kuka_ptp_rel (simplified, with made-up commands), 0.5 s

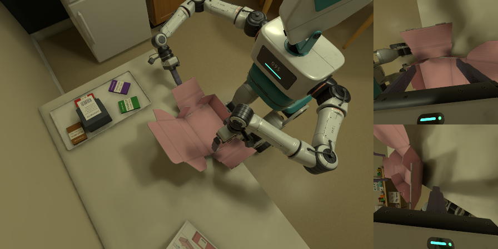R joints 84 70 -91 90 136 -71 8, 460 -252 813, 0 75 -67, 0 -67 -75, 0. L joints 101 29 -83 92 -79 102 -26, 468 119 898, 0 0 -100, 100 -1 0, 128. Torso joints 210. Base. Camera 794 265 1808, -22 -31 -92, -83 56 1

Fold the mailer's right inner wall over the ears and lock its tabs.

R: PTP_REL {A1 1.13, A2 -0.10, A3 0.67, A4 1.65, A5 -0.56, A6 0.19, A7 2.49}
R: GRIP(40.0)
L: PTP_REL {A1 -1.50, A2 0.80, A3 -1.07, A4 1.53, A5 -1.66, A6 -1.52, A7 2.21}
